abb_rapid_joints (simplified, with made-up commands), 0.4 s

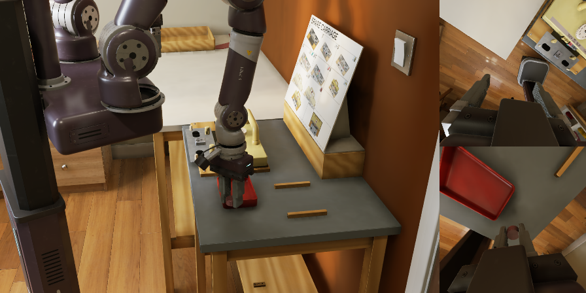R joints 13 28 62 102 3 -12 -37, 267 -240 58, 0 -1 -100, 36 -93 1, 26. L joints 32 7 31 109 0 34 -32, 334 360 280, 0 0 -100, 0 -100 0, 94. Torso joints 825. Base. Camera -260 -1066 688, 46 77 -45, 85 -52 -1
T_ROB_R: MoveAbsJ [13.2,28.1,61.8,102.1,3.5,-12.3,-37.4], v10, fine, tool0;
T_ROB_R: g_MoveTo 26.1;
T_ROB_L: MoveAbsJ [32.0,7.1,30.6,108.7,-0.1,33.6,-31.9], v10, fine, tool0;
T_ROB_L: g_MoveTo 94.0;
Set_torso [824.7];
Set_base [0.0,0.0,0.0];

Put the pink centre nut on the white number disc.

T_ROB_R: MoveAbsJ [-9.5,32.5,50.6,98.1,1.4,-1.4,-63.9], v300, fine, tool0;
T_ROB_R: g_MoveTo 20.3;
T_ROB_L: MoveAbsJ [32.1,6.4,31.9,107.9,0.0,33.9,-32.1], v20, fine, tool0;
